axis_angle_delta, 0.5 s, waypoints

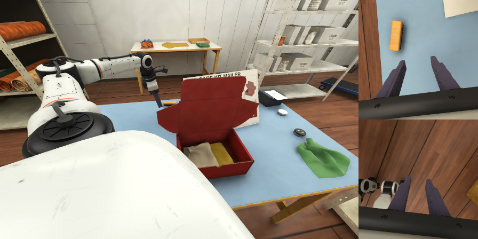R 401 -362 161, 0 0 -100, -5 -100 0, 35. L 338 708 90, 24 14 -96, -22 -96 -19, 59. Base. Head 60 40. Camera 112 74 506, 38 66 -64, 87 -50 0

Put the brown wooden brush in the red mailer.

right position: 0.0 0.0 0.0
left position: 7.1 3.4 -1.3; rotation: 0.11 -0.15 -0.98 9.2
